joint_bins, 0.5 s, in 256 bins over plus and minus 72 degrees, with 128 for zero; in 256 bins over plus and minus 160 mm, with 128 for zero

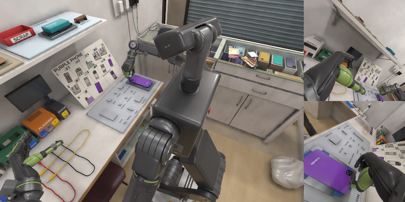R joints 57 47 -47 72 101 -90 -74, 505 -280 50, -1 2 -100, -3 100 2, 12, tips 17 28 106, 18 65 108, 7 43 74, -10 40 66, -21 39 60. L joints -6 47 51 115 109 -68 44, 386 375 309, 29 -94 -18, -95 -28 -11, 96, tips 15 12 123, 21 -106 124, 4 -106 125, -13 -107 122, -28 -104 102. Torso joints 446. Base. Camera -57 413 773, 33 -58 -75, -88 -48 -1

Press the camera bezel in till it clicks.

124 126 128 124 126 132 123 31 128 128 128 128 128 128 128 128 128 128 128 128 128 128 128 128 128 128 128 128 128 128 255 128 128 128 128 128 128 128 128 128 128 128 128 128 128 128 128 128 128 128
